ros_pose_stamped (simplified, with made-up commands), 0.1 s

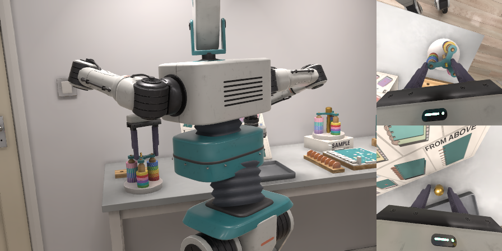R 301 -478 16, 0 0 -100, -87 -50 0, 56. L 444 2 131, 0 1 -100, 11 99 1, 76. Base. Camera -743 801 509, 74 -64 -19, -66 -75 -5
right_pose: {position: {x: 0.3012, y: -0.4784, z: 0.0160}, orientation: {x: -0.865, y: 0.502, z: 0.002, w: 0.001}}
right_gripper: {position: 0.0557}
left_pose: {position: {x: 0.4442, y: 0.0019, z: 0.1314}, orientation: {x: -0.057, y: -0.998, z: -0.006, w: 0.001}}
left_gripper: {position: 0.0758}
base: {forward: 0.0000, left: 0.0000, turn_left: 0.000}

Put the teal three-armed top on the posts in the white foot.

right_pose: {position: {x: 0.3015, y: -0.4792, z: 0.0160}, orientation: {x: -0.865, y: 0.502, z: 0.002, w: 0.001}}
right_gripper: {position: 0.0178}
left_pose: {position: {x: 0.4442, y: 0.0019, z: 0.1306}, orientation: {x: -0.057, y: -0.998, z: -0.006, w: 0.001}}
left_gripper: {position: 0.0918}
